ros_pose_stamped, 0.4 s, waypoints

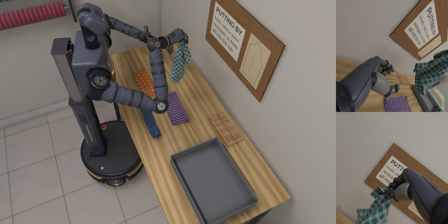R 539 41 472, 58 35 -74, 63 38 68, 0, tips 16 39 125, 21 51 126, 4 48 126, -13 47 122, -27 49 109. L 470 227 240, 24 -96 -15, -97 -25 0, 40, tips 15 -19 124, 21 -74 125, 4 -74 125, -13 -75 122, -28 -77 109. Base. Camera 301 -1175 1414, 8 60 -79, 99 -12 1
right_pose: {position: {x: 0.5386, y: 0.0414, z: 0.4720}, orientation: {x: 0.458, y: 0.811, z: 0.316, w: 0.180}}
right_gripper: {position: 0.0000}
right_thumb: {thumb_x: 0.0157, thumb_y: 0.0392, thumb_z: 0.1247}
right_index: {index_x: 0.0214, index_y: 0.0507, index_z: 0.1258}
right_middle: {middle_x: 0.0039, middle_y: 0.0482, middle_z: 0.1256}
right_ring: {ring_x: -0.0129, ring_y: 0.0471, ring_z: 0.1218}
right_little: {little_x: -0.0273, little_y: 0.0488, little_z: 0.1091}
left_pose: {position: {x: 0.4702, y: 0.2266, z: 0.2404}, orientation: {x: 0.599, y: -0.466, z: 0.513, w: 0.400}}
left_gripper: {position: 0.0399}
left_thumb: {thumb_x: 0.0149, thumb_y: -0.0194, thumb_z: 0.1244}
left_index: {index_x: 0.0209, index_y: -0.0744, index_z: 0.1253}
left_middle: {middle_x: 0.0039, middle_y: -0.0742, middle_z: 0.1251}
left_ring: {ring_x: -0.0127, ring_y: -0.0748, ring_z: 0.1219}
left_little: {little_x: -0.0279, little_y: -0.0769, little_z: 0.1092}
base: {forward: 0.0000, left: 0.0000, turn_left: 0.000}

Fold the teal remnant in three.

right_pose: {position: {x: 0.5360, y: 0.0427, z: 0.4762}, orientation: {x: 0.462, y: 0.807, z: 0.318, w: 0.182}}
right_thumb: {thumb_x: 0.0194, thumb_y: 0.0749, thumb_z: 0.1054}
right_index: {index_x: 0.0186, index_y: 0.0287, index_z: 0.1147}
right_middle: {middle_x: 0.0046, middle_y: 0.0380, middle_z: 0.1197}
right_ring: {ring_x: -0.0128, ring_y: 0.0474, ring_z: 0.1218}
right_little: {little_x: -0.0272, little_y: 0.0488, little_z: 0.1091}
left_pose: {position: {x: 0.4702, y: 0.2265, z: 0.2405}, orientation: {x: 0.599, y: -0.466, z: 0.513, w: 0.400}}
left_gripper: {position: 0.0397}
left_thumb: {thumb_x: 0.0150, thumb_y: -0.0192, thumb_z: 0.1244}
left_index: {index_x: 0.0209, index_y: -0.0745, index_z: 0.1253}
left_middle: {middle_x: 0.0039, middle_y: -0.0743, middle_z: 0.1251}
left_little: {little_x: -0.0279, little_y: -0.0771, little_z: 0.1092}
base: {forward: 0.0001, left: 0.0000, turn_left: 0.000}
